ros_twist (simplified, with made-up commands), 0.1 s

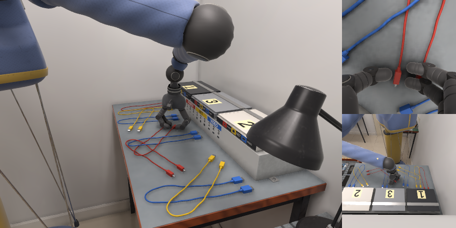R 604 -343 6, 5 9 -99, -41 91 6, 24, tips 0 -24 159, 15 23 160, -15 22 159. Camera -112 -1038 464, 66 66 -36, 70 -71 -1

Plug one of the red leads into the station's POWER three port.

twist: {linear: {x: 0.000, y: 0.000, z: 0.000}, angular: {x: 0.00, y: 0.00, z: 0.00}}
gripper: {position: 0.022}
thumb: {thumb_x: 0.000, thumb_y: 0.030, thumb_z: 0.000}
index: {index_x: 0.000, index_y: -0.026, index_z: 0.000}
middle: {middle_x: 0.000, middle_y: -0.025, middle_z: 0.001}
